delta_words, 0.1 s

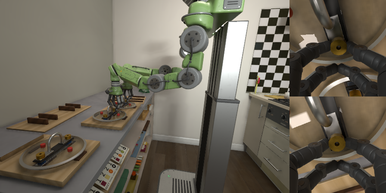R -143 284 1141, 0 100 1, -88 0 47, 18, tips 17 -17 147, 18 17 147, -18 5 143, -18 -6 142. L -188 285 904, 0 100 0, -87 0 49, 17, tips 19 17 147, 18 -16 146, -18 -5 143, -18 7 143. Base. Camera 344, 1 22 98, 100 -3 0

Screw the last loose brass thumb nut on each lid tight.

R near 1 tipaway 0 close 14t500504499i499495499m500498500r500502500 L right 0 tipaway 0 close 14t500497499i500505499m500502500r500498500 B500500500
